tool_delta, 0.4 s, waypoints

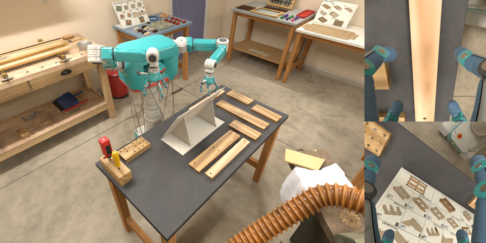R -151 730 1132, 0 100 0, 80 0 60, 126, tips 0 -73 123, 72 0 123, 0 72 123, -72 0 123. L 201 935 1453, 1 100 0, -100 1 -2, 92, tips 0 53 123, 52 0 123, 0 -52 123, -52 0 123. Base. Camera 1033, 0 65 76, 100 -1 0

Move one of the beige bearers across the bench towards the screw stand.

R500500500 L499501579500501501501t500500500i500500500m500500500r500500500 B500500500
